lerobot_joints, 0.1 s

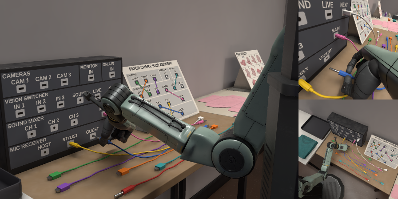R joints -73 17 97 -38 -88 95, 374 539 823, 15 45 -88, 94 -33 -1, 0, tips 23 41 129, 27 66 131, 8 54 76, -14 52 67. Torso joints 580. Base. Camera -597 243 1205, 96 15 -22, 16 -99 0
{"j1.pos": -73.4, "j2.pos": 16.6, "j3.pos": 96.8, "j4.pos": -38.0, "j5.pos": -87.7, "j6.pos": 95.1, "grip.pos": 0, "thumb_x.pos": 22.8, "thumb_y.pos": 40.6, "thumb_z.pos": 128.8, "index_x.pos": 26.7, "index_y.pos": 66.0, "index_z.pos": 131.3, "middle_x.pos": 7.9, "middle_y.pos": 53.7, "middle_z.pos": 76.0, "ring_x.pos": -13.5, "ring_y.pos": 51.6, "ring_z.pos": 67.0, "t1.pos": 579.9, "forward.pos": 0.0, "left.pos": 0.0, "turn_left.pos": 0.0}

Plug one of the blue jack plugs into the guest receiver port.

{"j1.pos": -73.0, "j2.pos": 20.8, "j3.pos": 89.6, "j4.pos": -41.3, "j5.pos": -90.5, "j6.pos": 102.4, "grip.pos": 0, "thumb_x.pos": 24.9, "thumb_y.pos": 53.3, "thumb_z.pos": 122.9, "index_x.pos": 27.3, "index_y.pos": 53.8, "index_z.pos": 123.5, "middle_x.pos": 7.9, "middle_y.pos": 53.7, "middle_z.pos": 76.0, "ring_x.pos": -13.5, "ring_y.pos": 52.3, "ring_z.pos": 67.4, "t1.pos": 580.0, "forward.pos": 0.0, "left.pos": 0.0, "turn_left.pos": 0.0}
